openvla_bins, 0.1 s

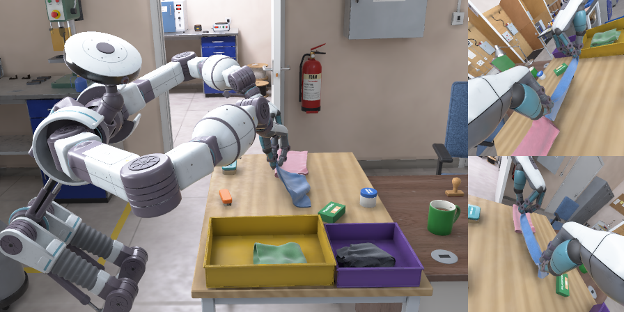R 139 14 1522, 12 88 45, 65 -42 64, 0, tips 21 44 155, 31 61 154, 6 61 154. L 133 -67 1724, 14 95 29, -75 -9 65, 0, tips 20 -49 153, 33 -56 153, 6 -66 154. Base. Camera 757, -3 -93 -37

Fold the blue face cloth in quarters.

122 133 130 127 128 129 0 128 128 128 128 128 128 128 128 128 122 132 130 129 127 129 0 128 128 128 128 128 128 128 128 128 128 128 128
